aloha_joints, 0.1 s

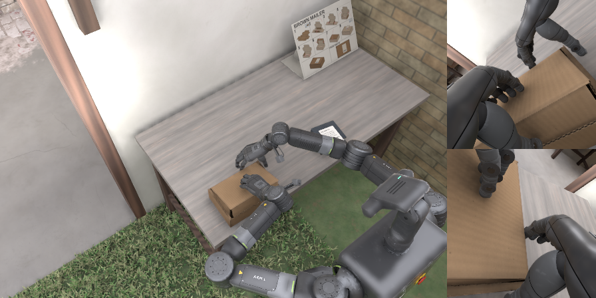R joints 79 11 -63 60 75 -65 -20, 629 21 849, 0 0 -100, 49 87 0, 96, tips 15 -12 123, 21 96 126, 4 106 125, -12 107 122, -28 104 102. L joints 79 38 -76 121 30 -89 76, 515 99 890, 23 0 -97, -97 1 -23, 74, tips 15 -3 124, 21 -93 126, 4 -93 125, -12 -90 122, -27 -89 109. Torso joints 216. Base. Camera -1 580 2153, 49 -32 -81, -59 -81 -3
[1.370, 0.655, -1.326, 2.118, 0.518, -1.554, 1.330, 0.77, 0.015, -0.003, 0.124, 0.021, -0.093, 0.126, 0.004, -0.093, 0.125, -0.012, -0.090, 0.122, -0.027, -0.089, 0.109, 1.380, 0.187, -1.103, 1.040, 1.309, -1.132, -0.352, 1.00, 0.015, -0.012, 0.123, 0.021, 0.096, 0.126, 0.004, 0.106, 0.125, -0.012, 0.107, 0.122, -0.028, 0.104, 0.102, 0.216, 0.000, 0.000, 0.000]

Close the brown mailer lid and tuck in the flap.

[1.379, 0.645, -1.299, 2.081, 0.629, -1.567, 1.297, 0.84, 0.015, 0.000, 0.124, 0.021, -0.098, 0.125, 0.005, -0.097, 0.125, -0.012, -0.094, 0.122, -0.028, -0.095, 0.107, 1.380, 0.185, -1.104, 1.038, 1.310, -1.135, -0.357, 1.00, 0.015, -0.012, 0.123, 0.021, 0.095, 0.127, 0.004, 0.106, 0.125, -0.012, 0.107, 0.121, -0.028, 0.105, 0.102, 0.215, 0.000, 0.000, 0.000]
